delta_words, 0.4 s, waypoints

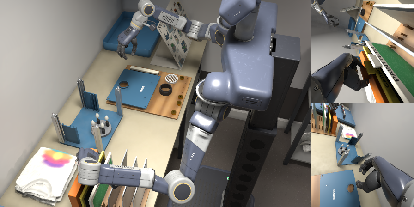R -128 972 1262, 0 100 0, -85 0 -53, 27, tips 15 25 125, 24 67 125, 6 68 125, -10 40 66, -22 39 60. L -275 1073 695, -53 84 14, -25 0 -97, 23, tips 15 -20 124, 16 -72 125, 6 -44 70, -10 -40 62, -21 -39 56. Base. Camera 2055, 0 72 69, 100 0 0

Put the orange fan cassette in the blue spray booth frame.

R right 0 tipaway 0 open 1t500500500m500500500r500501499l500500500 L up 8 close 15t502472492i503527491m500500496r500500496l500500497 B500500500
